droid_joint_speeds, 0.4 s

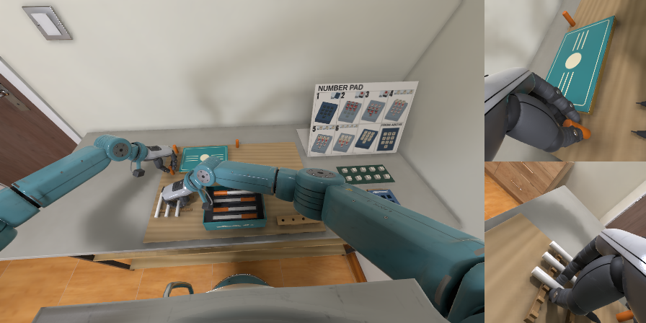R joints 59 -7 -85 61 79 -38 -34, 398 207 830, 0 17 -98, 1 98 17, 0, tips 15 36 124, 16 57 125, 6 44 66. L joints 53 48 -62 82 73 -45 -15, 548 258 851, 0 0 -100, -76 65 0, 6, tips 16 -35 125, 24 -55 125, 6 -56 126. Torso joints 343. Base. Camera 132 -5 1392, 62 -4 -78, -6 -100 0

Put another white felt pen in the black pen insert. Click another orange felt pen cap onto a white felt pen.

[0.07, 0.04, 0.01, 0.15, -0.06, -0.06, 0.16, 1.00, 0.000, 0.000, 0.000, 0.000, 0.000, 0.000, 0.000, 0.003, -0.006, 0.05, 0.05, 0.02, 0.10, 0.00, -0.08, 0.07, 1.00, 0.000, 0.000, 0.000, 0.000, 0.000, 0.000, 0.000, 0.000, 0.000, 0.000, 0.000, 0.000, 0.000]
